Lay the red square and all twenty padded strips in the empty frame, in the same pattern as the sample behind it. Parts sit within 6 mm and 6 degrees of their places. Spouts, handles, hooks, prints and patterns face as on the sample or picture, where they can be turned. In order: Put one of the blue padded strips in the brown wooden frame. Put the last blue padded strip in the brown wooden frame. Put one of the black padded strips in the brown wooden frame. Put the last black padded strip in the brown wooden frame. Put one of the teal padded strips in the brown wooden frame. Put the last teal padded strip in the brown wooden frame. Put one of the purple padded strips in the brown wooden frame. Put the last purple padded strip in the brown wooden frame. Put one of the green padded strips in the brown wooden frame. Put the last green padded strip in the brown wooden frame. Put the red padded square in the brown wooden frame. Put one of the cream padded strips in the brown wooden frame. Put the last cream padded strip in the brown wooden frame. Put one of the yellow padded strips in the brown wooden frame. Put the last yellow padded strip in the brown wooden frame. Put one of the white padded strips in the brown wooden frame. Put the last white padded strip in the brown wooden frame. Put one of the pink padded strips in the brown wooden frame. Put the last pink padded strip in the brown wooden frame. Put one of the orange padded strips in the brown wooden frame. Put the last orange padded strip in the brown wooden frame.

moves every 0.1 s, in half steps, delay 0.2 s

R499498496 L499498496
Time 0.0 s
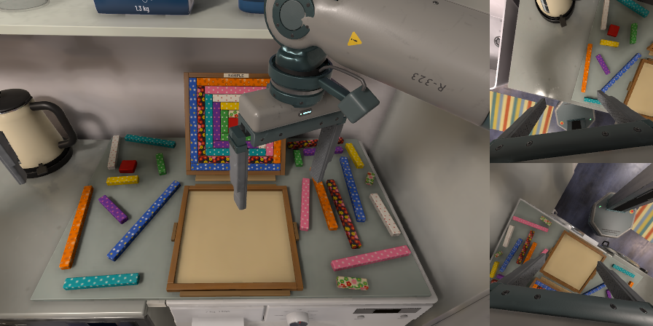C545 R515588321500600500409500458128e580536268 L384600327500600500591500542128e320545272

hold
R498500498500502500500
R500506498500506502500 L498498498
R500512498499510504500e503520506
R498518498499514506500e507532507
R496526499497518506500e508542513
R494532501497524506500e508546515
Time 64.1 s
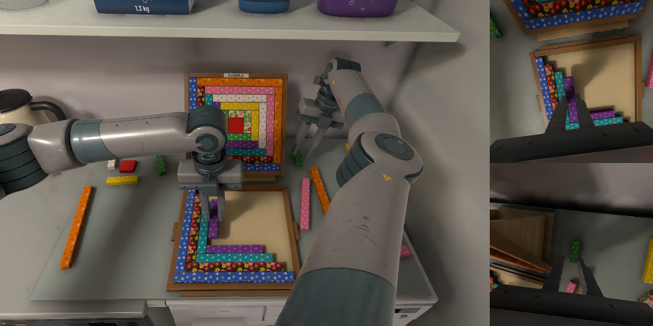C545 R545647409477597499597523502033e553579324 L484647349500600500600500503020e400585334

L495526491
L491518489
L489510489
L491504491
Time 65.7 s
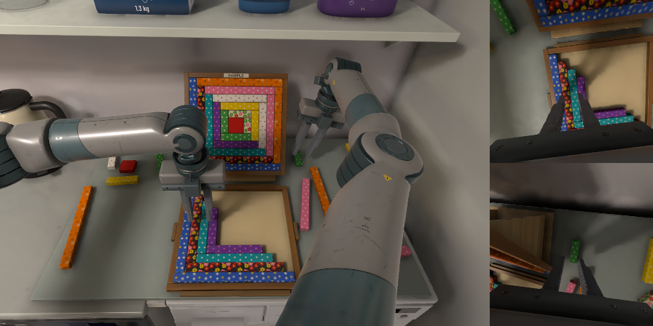C545 R545647409477597499597523502033e553579324 L473646349500600501600500505032e391586335

L374492613500482502500
L396496634500480502500
L415500646502482500500
L433506657502480500500
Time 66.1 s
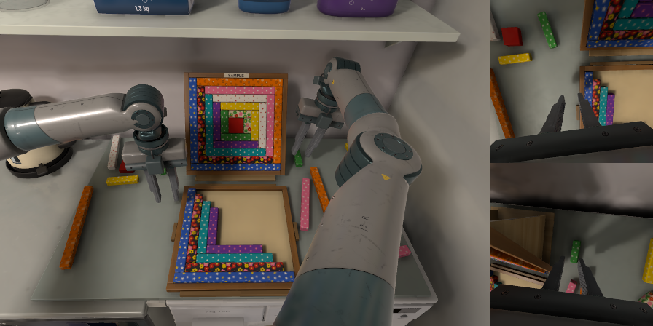C545 R545647409477597499597523502033e553579324 L450644366500600499599500517032e370584336

L449510661502482500500e552482505
L464512651502482500500e580480504
L475512632502486500500
L486508595504490501500
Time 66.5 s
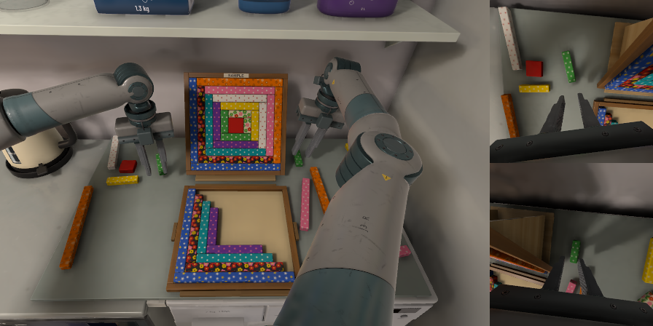C545 R545647409477597499597523502033e553579324 L441646388500600499597500526032e372582336

L493506558504494501500
L496502528
hold
hold
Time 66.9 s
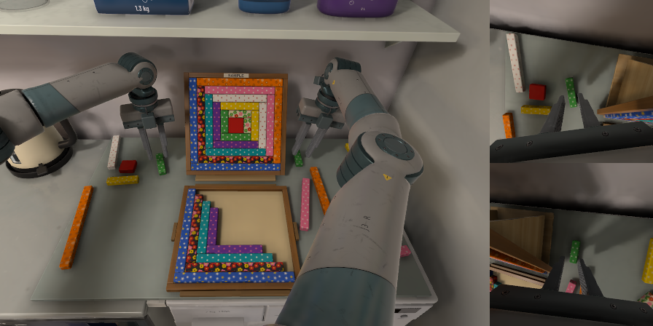C545 R545647409477597499597523502033e553579324 L438647403500600499595500532032e384579336

hold
hold
hold
hold
hold
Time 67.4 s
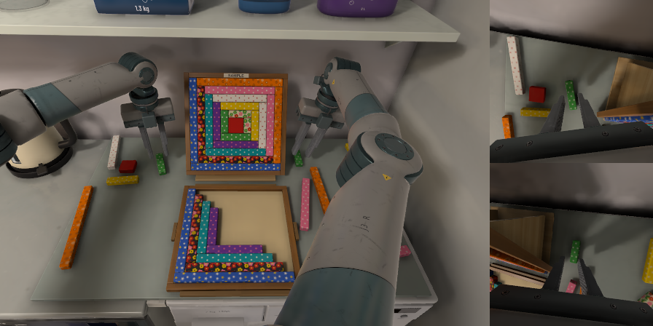C545 R545647409477597499597523502033e553579324 L438647404500600500595500532032e385579336

L497512494
L497524494500498500500
L497534492
L499534494
L499528494
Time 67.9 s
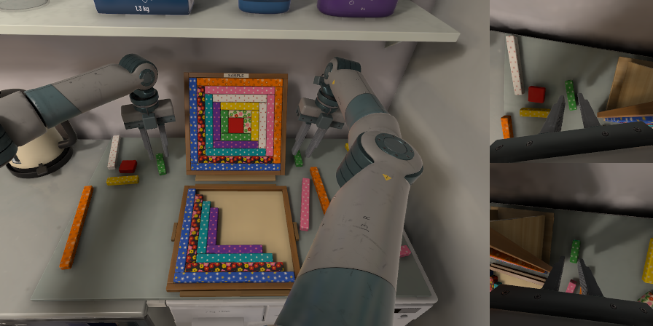C545 R545647409477597499597523502033e553579324 L438650404500600500595500532032e385581336

L499520496
L497512496
L497506496500500500477
hold
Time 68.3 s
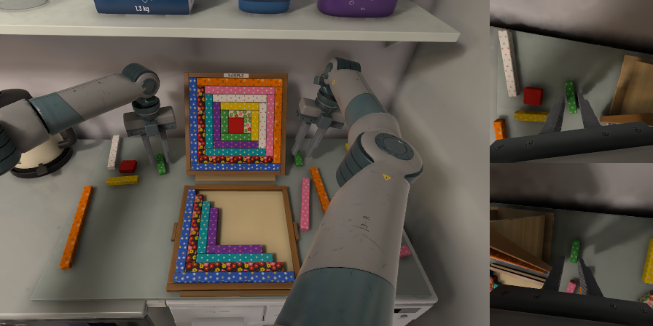C545 R545647409477597499597523502033e553579324 L438654404500600500595500533032e386584336

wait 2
L498496498
L499486496
L499474496
L500460486500506500500
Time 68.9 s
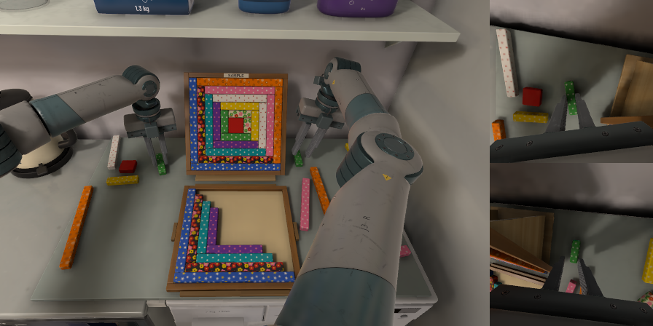C545 R545647409477597499597523502033e553579324 L438655404500600500595500533020e386584336

L500454470500514500500
L504456436500534500500e447486503
L509460402500552500500e425492500
L519468365500572500500e423496500
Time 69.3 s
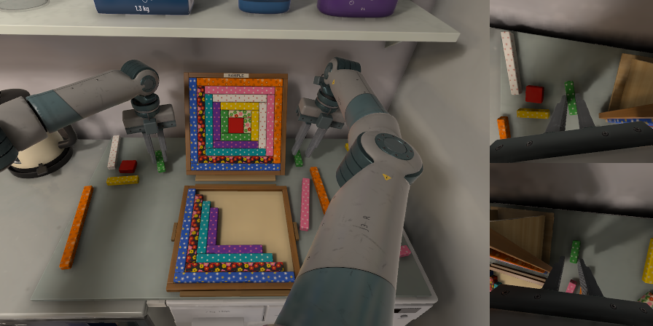C545 R545647409477597499597523502033e553579324 L439650401500600500596500529020e381581336

L531474341498586500500
L547482327496594499500
L563488327496598499500
L582494333496600499500
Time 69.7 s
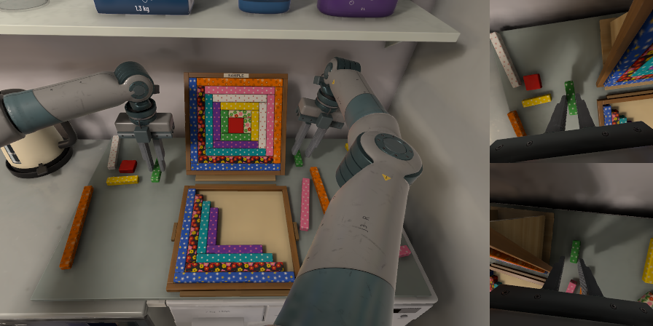C545 R545647409477597499597523502033e553579324 L442645382500600502600500490020e369581336

L599496343498602500500e560506502
L619500360498602500500e595500502
L637502379498600500500e623498498
L650506400498600500500e646500491
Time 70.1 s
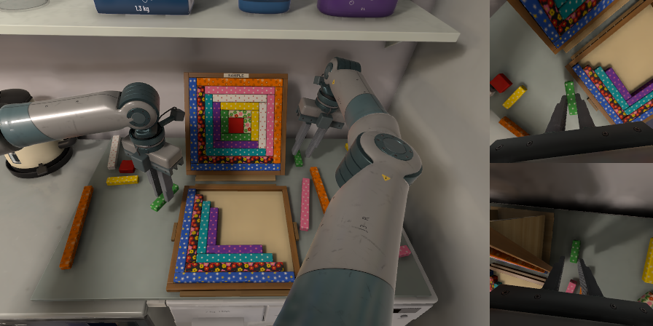C545 R545647409477597499597523502033e553579324 L456644356500600501580500440020e375582336

L660508420500598500500e656496482
L655510441500590498500
L640510460500580498500
L604508475500560498500
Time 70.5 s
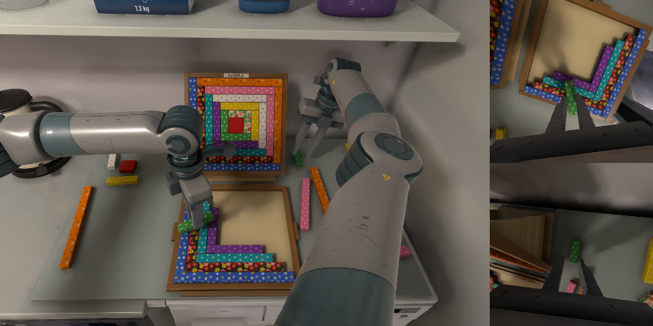C545 R545647409477597499597523502033e553579324 L477645342499600499542500409020e393581335

L568504487500540498500
L533502494
hold
L502498498
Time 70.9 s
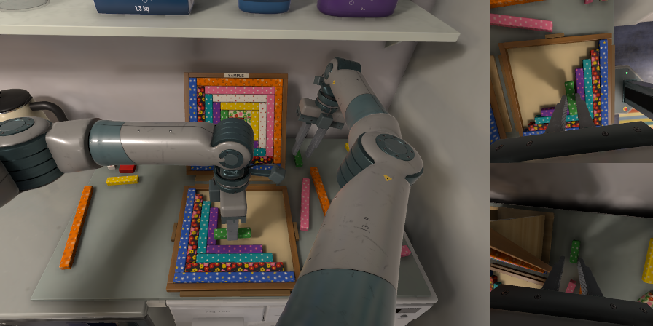C545 R545647409477597499597523502033e553579324 L497646337499600499504499400020e413581331

hold
hold
hold
hold
hold
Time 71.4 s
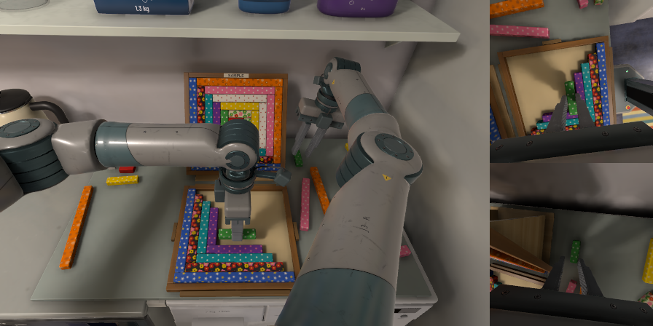C545 R545647409477597499597523502033e553579324 L498647337500600499502499400020e413581331

hold
R499512496 L496512499
R498526498 L496524499502502500500
R498536498 L494532499
R498536498 L492528497
R499530496502500500500 L489520491500500498500
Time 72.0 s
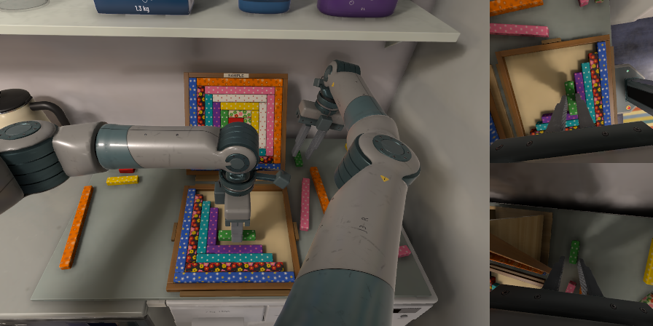C545 R546651409477597499597523502033e551580324 L498650338500600500502500400020e413583331

R497520496 L488510486
R497510496
R497502496500500500477 L495500493500500500510
L496498498500500500508
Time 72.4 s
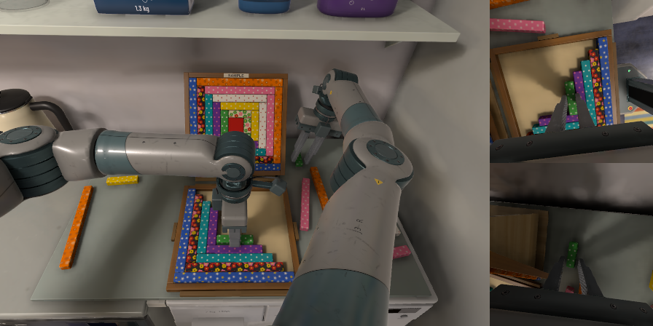C545 R546655409477597500597523502033e551583324 L497652336500600500502500400020e411585331

hold
L496498498
L498496498
R497486494 L498488498
R497472494 L496478498
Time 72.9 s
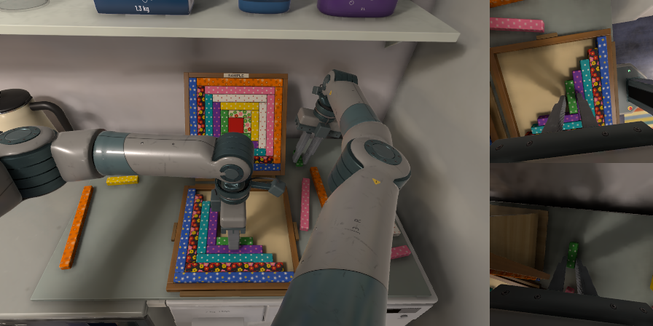C545 R546655409477597499597523502021e550583325 L497652336500600500502500400028e411585331

R498458486 L488470498
R496450471 L474468499500500500526
R495456447 L447472503
R492464424 L425478506e429486521
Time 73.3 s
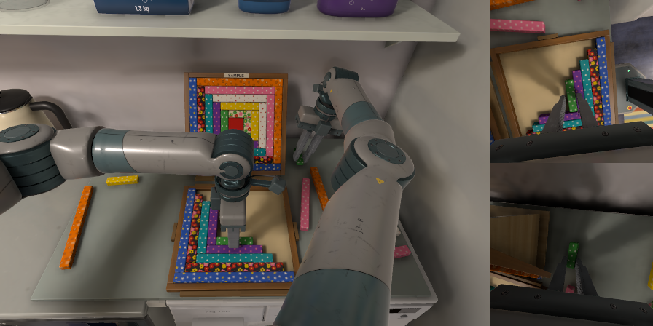C545 R546652409477597499597523502021e554581323 L496649336500600500502500400028e410583332

R490472404 L406482510
R481476385 L385484517
R475478368 L368486523
R460484354 L350488535
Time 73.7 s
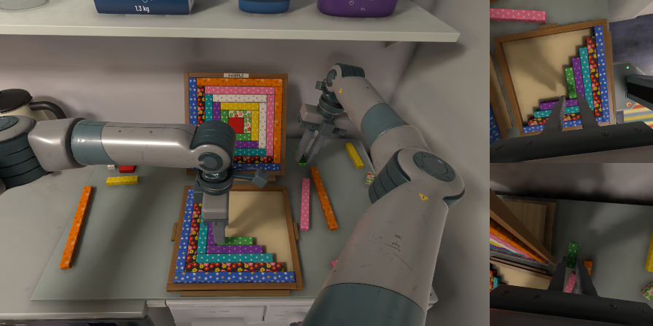C545 R545646398478598500597522502021e571581310 L485646337501600500502500400051e397581335

R444488343 L339490546500498502500
R424492343e569496406 L333492561
R403496346498500502500e550492428 L333496575
R383500362e530496453 L341498590
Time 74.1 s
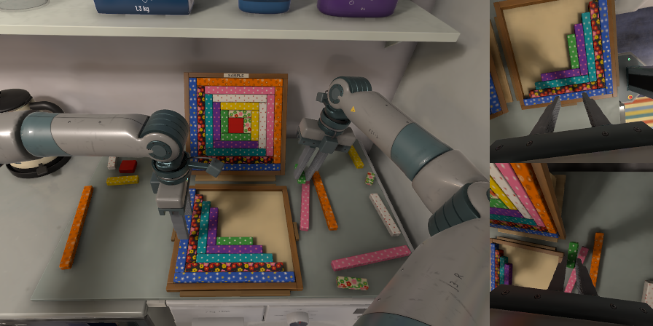C545 R539644375478598500598522502021e586581293 L461644343500600501502501400054e373581336

R364504380 L351500606
R349506402 L365502622500498500500
R338510425 L379504638
R340512445 L396506650e474490495
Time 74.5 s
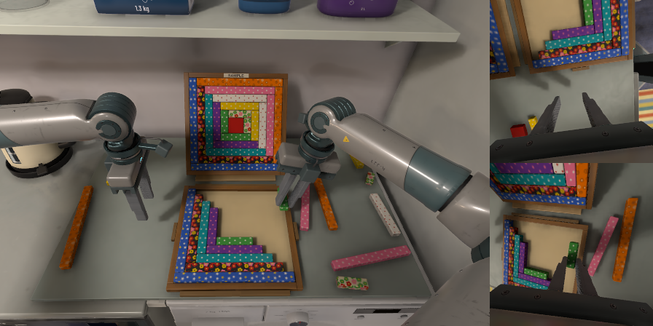C545 R522644354478598500598522502021e590580288 L436644358500600500503500400054e352580333

R354512463 L413508660e508488503
R384510477 L434510655
R421506488 L451510643
R456502494 L469508611
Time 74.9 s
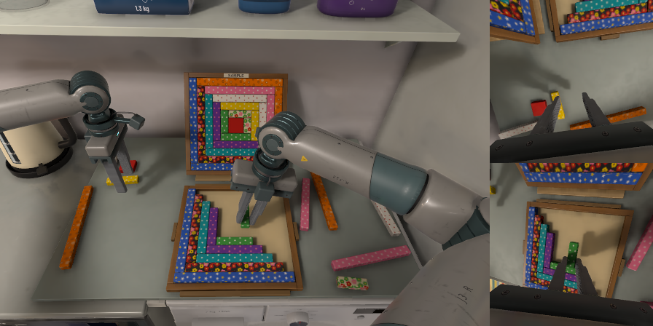C545 R500646345478598500597522502021e584583296 L421645378500600499503499400054e349579332

L484502575
R492498497 L493500539
hold
L499498506
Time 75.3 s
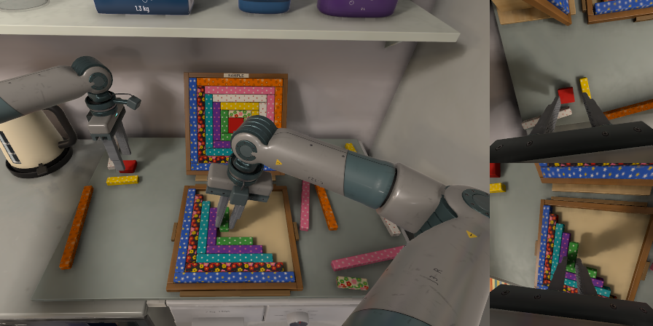C545 R490647344477597499597523502021e579585301 L414647399500600499503499400054e358578334

hold
hold
hold
hold
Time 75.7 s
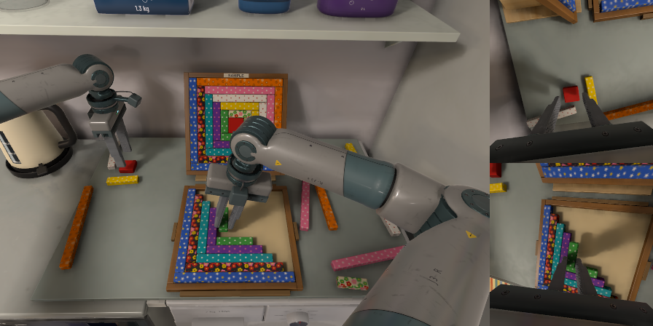C545 R490647344477597499597523502021e579585301 L414647400500600500503500400054e358578335

hold
hold
R500498500
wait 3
R498500498 L498500498500498500500
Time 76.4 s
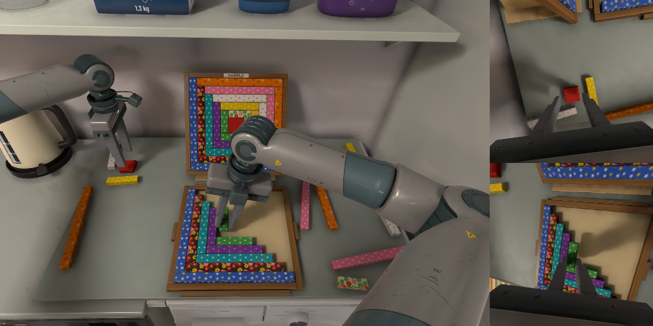C545 R490647344477597499597523502021e579585301 L414647400500600500503500400054e358578335

R498512500 L499516496
R498526502 L499532496
R496532499 L499544496
R492530497 L498546498
R491520493 L498538498
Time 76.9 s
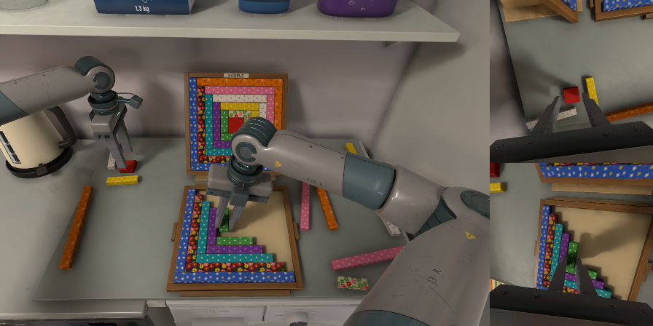C545 R490649344477597499597523502021e578587301 L414650400500600500504500400054e359580334

R489512489 L498526498
R489504489
R493500491500500498510 L497506496500500500484
R495498495500500498508
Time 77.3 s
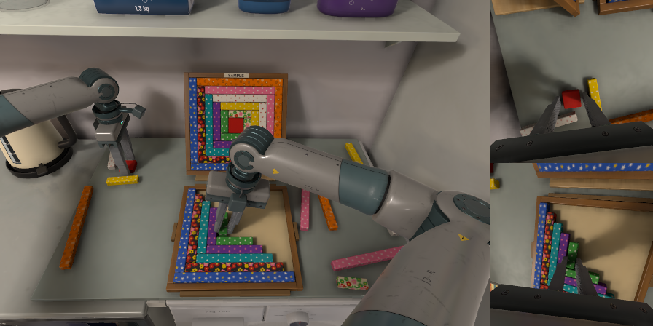C545 R489653344477597499597523502021e578588301 L414656400500600500504500400054e359583334

hold
hold
R498496498 L496498498500500500493
R498484498 L498488498500500500504
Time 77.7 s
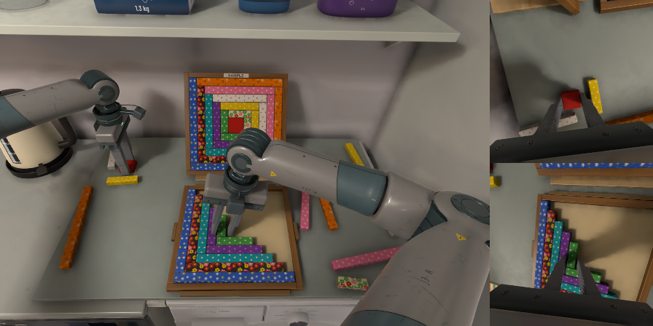C545 R488653343478598500598522502029e577589302 L414657400500600500504500400043e359584334

R500472498 L499474496
R508460499 L500458488500496500500e494474501
R524458501500502500504 L504452472500490500500
R560462508500506498500 L514452437500474500500
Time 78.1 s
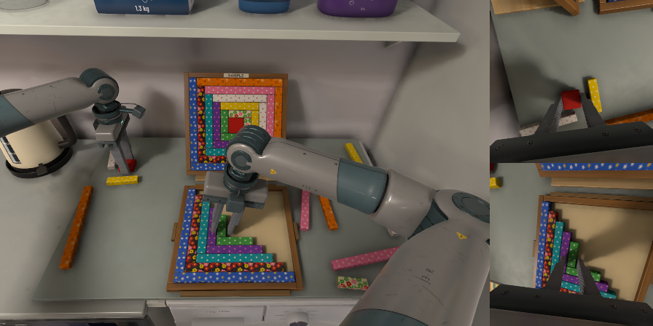C545 R489650343478598499598522502029e578587302 L414654400500600500505500400043e359582334

R597470515499512496500 L529460399500460500500
R632478521497514494500e550468440 L549468369500444500500
R654484526497516492500 L571476354498436500500
R665488531497518492500 L593484355498430498500
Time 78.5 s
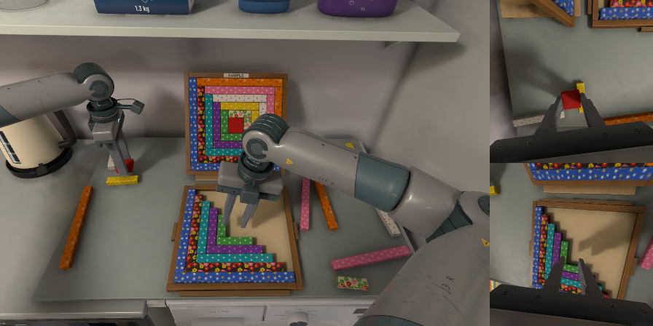C545 R501645345479598500598521497033e584583295 L418648388500600501523501403043e352579333

R669492534497518490500 L611490361498428500500e547508510
R668494540497518490500 L629494376498428500500
R666494544497518490500 L641496389498428500500
R665496550497518490500 L651498407498428498500
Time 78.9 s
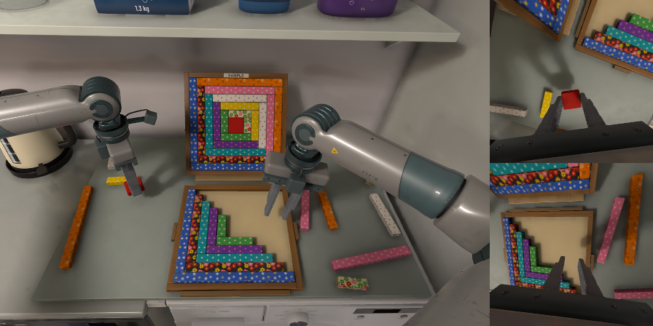C545 R528644351484599500598516487033e592579285 L435646366499600501558501419043e356580334

R663498553499518490500e505488493 L660500420498428498500
R659500561500518488500e497492506 L664504434498428498500
R657502567500518488500e489490523 L668506445500428498500
R653504576500518488500 L671508456500428498500
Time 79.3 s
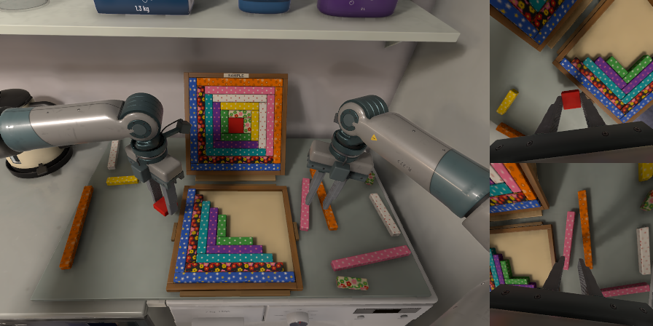C545 R554644361488599500597511477033e594578281 L460646353499600500585500447043e377583336

R646506583500518488500 L668510463502430498500
R636506590500518488500 L651510473502438498500
R623508595500516488500 L628510480502448498500e636502463
R603508592502514488500 L592506488502462498500e599498468
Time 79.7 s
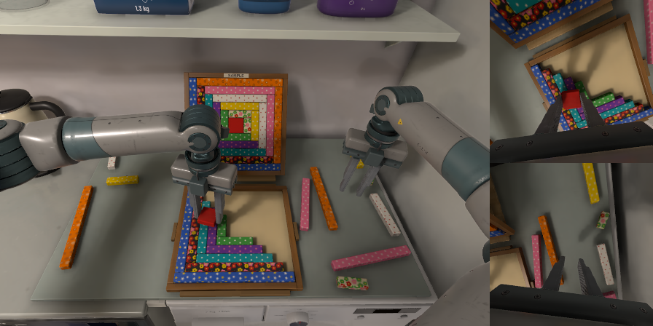C545 R576645372493600500595507469033e591577286 L484647348499600499598501479043e397584334

R584508585501512490500 L558502491502476498500
R563506571501510490500 L531500496500486498500
R542504552
R522500533503504492500
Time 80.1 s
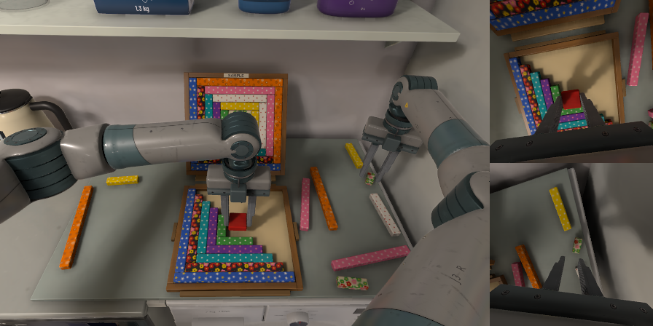C545 R594647388497600499592502461033e577577305 L500649346500600500600500501043e416584329

L500498498
R501498504
hold
hold
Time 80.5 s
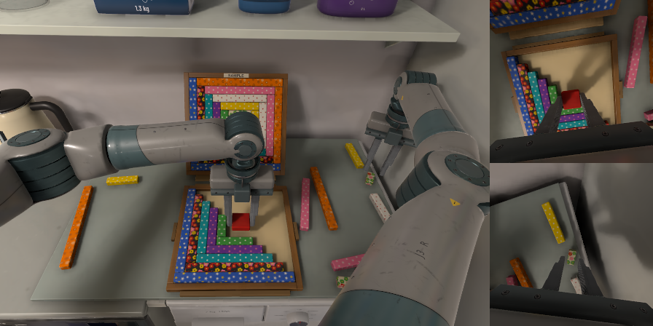C545 R597648392500600500591500459033e572576310 L501649346500600500600500502043e417585329

hold
hold
hold
hold
hold
